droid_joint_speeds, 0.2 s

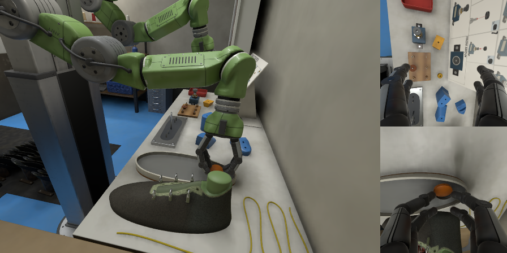R joints -6 -14 63 48 27 -124 54, 495 -220 41, -1 -28 -96, 99 -12 2, 28, tips 18 -22 146, 18 22 146, -18 21 146, -18 -21 146. L joints -3 -60 95 82 122 130 -47, 412 228 194, 25 18 -95, 97 0 25, 126, tips 18 74 147, 18 -74 147, -18 -74 147, -18 74 147. Torso joints 737. Base. Camera 466 -583 349, -12 87 -47, 98 17 7

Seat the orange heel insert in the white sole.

[-0.01, 0.02, 0.01, -0.04, 0.02, -0.03, 0.07, 0.77, 0.000, 0.000, 0.000, 0.000, 0.000, 0.000, 0.000, 0.000, 0.000, 0.000, 0.000, 0.000, 0.00, 0.00, 0.00, 0.00, 0.00, 0.00, 0.00, 0.00, 0.000, 0.000, 0.000, 0.000, 0.000, 0.000, 0.000, 0.000, 0.000, 0.000, 0.000, 0.000, 0.000, 0.000, 0.000, 0.00]
